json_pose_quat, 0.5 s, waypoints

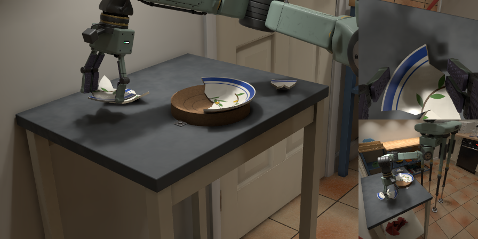R 809 100 69, 14 24 -96, 97 -22 9, 78. Base. Camera 190 1085 496, 37 -84 -40, -92 -39 -5
{"arm": {"position": [0.809, 0.100, 0.069], "rotation": [0.049, -0.769, -0.624, -0.130], "gripper": 0.078}, "base": [0.000, 0.000, 0.000]}

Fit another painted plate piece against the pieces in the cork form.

{"arm": {"position": [0.702, 0.066, 0.081], "rotation": [0.128, -0.924, -0.304, -0.192], "gripper": 0.073}}
